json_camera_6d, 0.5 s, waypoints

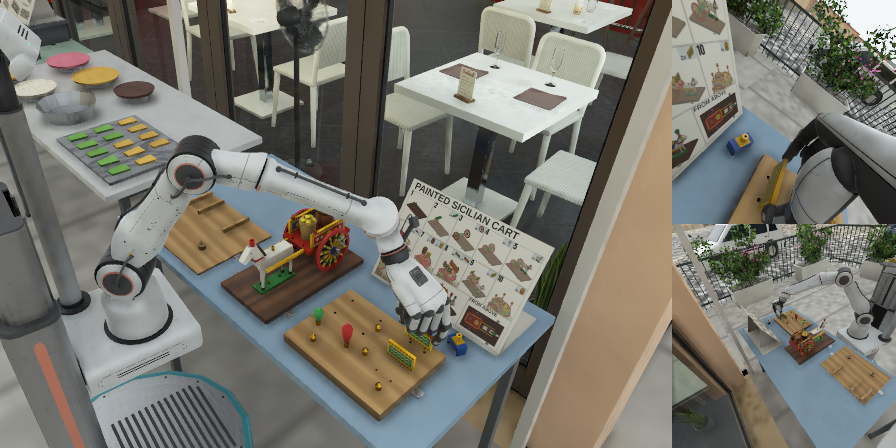R 199 246 1331, -3 81 59, 71 43 -56, 47, tips 21 19 176, 21 113 178, 9 61 97, -14 57 87, -30 57 78. Base. Camera 1048, 3 -81 -59
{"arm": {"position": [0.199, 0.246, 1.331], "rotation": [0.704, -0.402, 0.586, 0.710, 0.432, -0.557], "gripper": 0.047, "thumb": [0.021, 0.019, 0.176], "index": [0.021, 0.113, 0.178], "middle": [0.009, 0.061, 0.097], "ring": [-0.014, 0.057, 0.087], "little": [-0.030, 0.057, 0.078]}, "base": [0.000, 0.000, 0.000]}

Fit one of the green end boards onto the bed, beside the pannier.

{"arm": {"position": [0.199, 0.234, 1.321], "rotation": [0.710, -0.398, 0.580, 0.703, 0.437, -0.561], "gripper": 0.032, "thumb": [0.021, 0.033, 0.175], "index": [0.022, 0.100, 0.177], "middle": [0.009, 0.062, 0.090], "ring": [-0.014, 0.058, 0.082], "little": [-0.030, 0.059, 0.073]}, "base": [0.000, 0.000, 0.000]}
